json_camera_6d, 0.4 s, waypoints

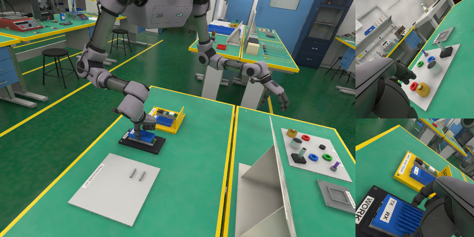R -159 69 931, -11 82 56, 44 -46 77, 28, tips 15 16 124, 23 74 125, 5 45 63, -12 43 55, -28 40 51. L 524 -67 1126, 11 89 44, -65 -27 71, 96, tips 15 12 123, 26 -105 124, 5 -106 125, -16 -106 122, -40 -102 103. Base. Camera 641, 11 -82 -56
{"right": {"position": [-0.159, 0.069, 0.931], "rotation": [-0.891, -0.332, 0.309, 0.439, -0.464, 0.770], "gripper": 0.028, "thumb": [0.015, 0.016, 0.124], "index": [0.023, 0.074, 0.125], "middle": [0.005, 0.045, 0.063], "ring": [-0.012, 0.043, 0.055], "little": [-0.028, 0.040, 0.051]}, "left": {"position": [0.524, -0.067, 1.126], "rotation": [-0.753, 0.364, -0.548, -0.649, -0.271, 0.711], "gripper": 0.096, "thumb": [0.015, 0.012, 0.123], "index": [0.026, -0.105, 0.124], "middle": [0.005, -0.106, 0.125], "ring": [-0.016, -0.106, 0.122], "little": [-0.040, -0.102, 0.103]}, "base": [0.000, 0.000, 0.000]}

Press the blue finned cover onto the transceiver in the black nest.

{"right": {"position": [-0.160, 0.076, 0.938], "rotation": [-0.890, -0.333, 0.311, 0.442, -0.463, 0.768], "gripper": 0.013, "thumb": [0.019, 0.041, 0.119], "index": [0.021, 0.051, 0.119], "middle": [0.005, 0.045, 0.063], "ring": [-0.012, 0.043, 0.055], "little": [-0.027, 0.039, 0.052]}, "left": {"position": [0.524, -0.067, 1.126], "rotation": [-0.753, 0.364, -0.548, -0.649, -0.271, 0.711], "gripper": 0.096, "thumb": [0.015, 0.012, 0.123], "index": [0.026, -0.105, 0.124], "middle": [0.005, -0.106, 0.125], "ring": [-0.016, -0.106, 0.122], "little": [-0.040, -0.102, 0.103]}, "base": [0.000, 0.000, 0.000]}
